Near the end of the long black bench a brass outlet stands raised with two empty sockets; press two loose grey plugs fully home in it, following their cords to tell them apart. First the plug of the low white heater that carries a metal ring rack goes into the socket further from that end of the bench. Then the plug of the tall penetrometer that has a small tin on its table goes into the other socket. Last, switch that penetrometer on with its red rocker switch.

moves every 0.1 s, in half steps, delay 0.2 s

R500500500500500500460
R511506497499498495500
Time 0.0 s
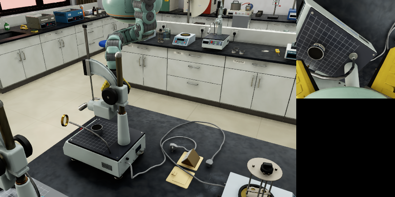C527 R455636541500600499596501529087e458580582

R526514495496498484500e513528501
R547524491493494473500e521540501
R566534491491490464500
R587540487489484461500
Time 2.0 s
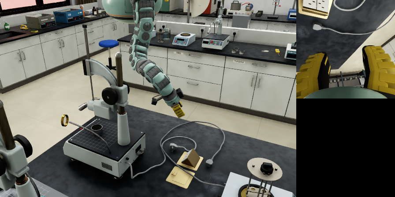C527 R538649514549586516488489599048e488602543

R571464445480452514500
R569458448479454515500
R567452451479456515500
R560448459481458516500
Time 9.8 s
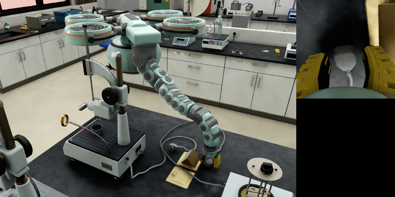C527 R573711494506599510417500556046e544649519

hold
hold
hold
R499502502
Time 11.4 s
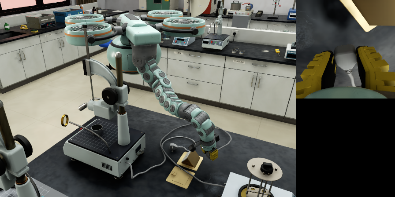C527 R573698494527594523453492588030e534647514

R481472505522548487500e429516497
R473478507522548487500e424518498
R467484508524548487500
R464490509524550487500
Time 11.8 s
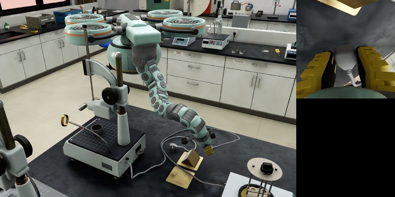C527 R569691495544587524487480597030e521649512

R465492507522550487500
R463496511523548488500
R463498508524548487500
R461498507523548486500
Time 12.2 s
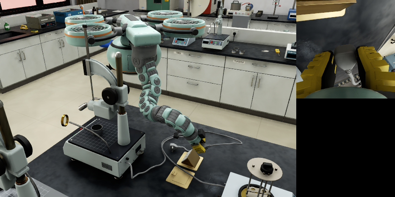C527 R561689497559578519519464591030e503654514

R461498507522550487500
R462500510522550487500
R463500508522548487500e443518548
R463502508524548487500e452526553
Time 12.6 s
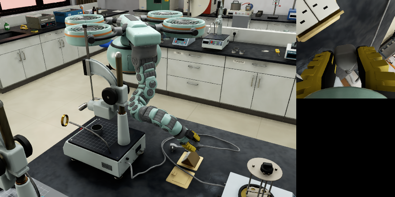C527 R553688499571570507546447572030e486658521

R463502508523550486500
R462506510522548487500e456516558
R463510511522548487500e466518561
R468510511522548487500e470514561
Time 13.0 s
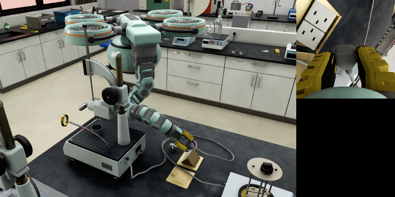C527 R544689501577563490561432541030e475661532

R468516514522548487500e479518562
R473518514521546489500e488520563
R478520513520542491500
R484520511515538490500
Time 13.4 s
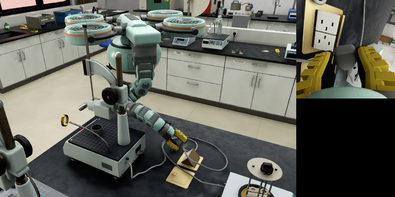C527 R536692504575560471563422502030e468665549

R488524509512532491500
R491528506511526493500
R498530503510522495500
R500530500507518497500e505512510
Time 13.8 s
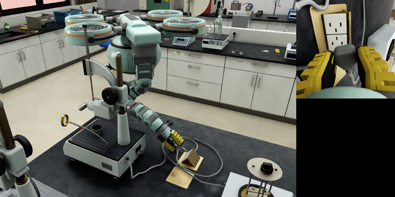C527 R533697506571559460556419481030e467667556

R500518500504510498500e499502502
hold
hold
hold
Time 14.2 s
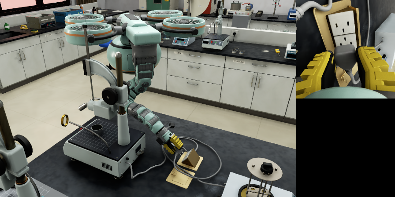C527 R533701506568559456551419472030e468670559

R506506494494504499500
R511512490489506496500
R516516489487506494500
R517518487489506496500
R516516489
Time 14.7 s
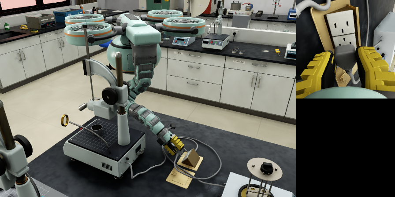C527 R535703505568555451549417475030e470673560

R514510492
R509506494
R505506496
R504504498
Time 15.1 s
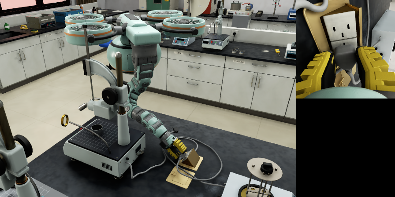C527 R538706503568552448547415477030e474677560

R504504498
R505506496
R507506497
R508508495
